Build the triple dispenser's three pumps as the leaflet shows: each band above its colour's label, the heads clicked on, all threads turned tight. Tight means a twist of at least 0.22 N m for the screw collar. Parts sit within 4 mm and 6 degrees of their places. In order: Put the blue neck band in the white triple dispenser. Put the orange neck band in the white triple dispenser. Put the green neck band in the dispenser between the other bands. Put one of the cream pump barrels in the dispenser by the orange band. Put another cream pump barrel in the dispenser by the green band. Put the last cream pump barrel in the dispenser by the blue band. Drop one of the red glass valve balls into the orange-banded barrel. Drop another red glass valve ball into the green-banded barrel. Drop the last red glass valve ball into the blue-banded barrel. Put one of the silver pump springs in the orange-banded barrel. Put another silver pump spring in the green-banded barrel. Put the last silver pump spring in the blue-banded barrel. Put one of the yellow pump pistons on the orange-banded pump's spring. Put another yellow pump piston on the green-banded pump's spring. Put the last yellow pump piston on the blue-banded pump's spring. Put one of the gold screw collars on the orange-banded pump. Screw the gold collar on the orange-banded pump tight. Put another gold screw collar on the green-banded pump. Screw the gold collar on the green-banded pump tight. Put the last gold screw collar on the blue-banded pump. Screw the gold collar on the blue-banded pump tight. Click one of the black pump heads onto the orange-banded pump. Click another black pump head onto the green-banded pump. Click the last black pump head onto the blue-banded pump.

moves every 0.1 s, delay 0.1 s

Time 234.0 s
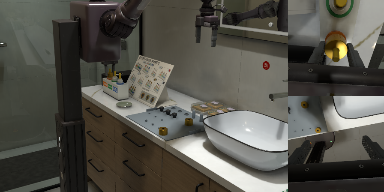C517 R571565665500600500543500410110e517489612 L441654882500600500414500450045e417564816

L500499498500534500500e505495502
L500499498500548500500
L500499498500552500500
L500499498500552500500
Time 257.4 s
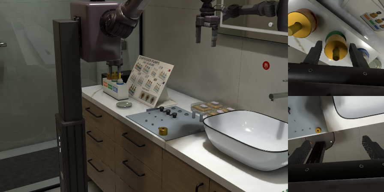C517 R572565665500600500543500410110e517488612 L451653865500600500587500451057e406548817

hold
L499499499500478500500
L499499499500456500500
L500499498500449500500
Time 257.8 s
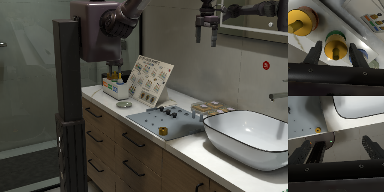C517 R571565665500600500543500410110e517488612 L451653865500600500596500472057e406548817

L499499498500449500500
L500499498500448500500
L499499499500448500500
L500499499500448500500
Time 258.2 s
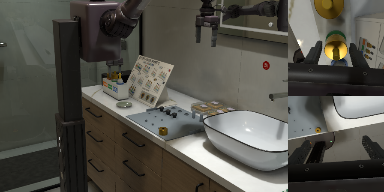C517 R571565665500600500543500410110e517488612 L451653865500600500587500549057e406549817

L500499499500448500500
L500499498500448500500
L499499498500448500500e502499501
L499499498500448500500
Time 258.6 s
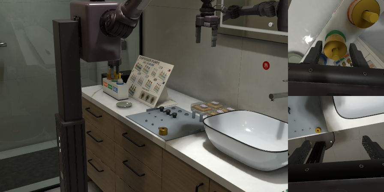C517 R571565665500600500543500410110e517488612 L451653865500600500536500593057e406550817

L500498499500448500500
L499499498500448500500
L500499499500448500500
L499499499500448500500
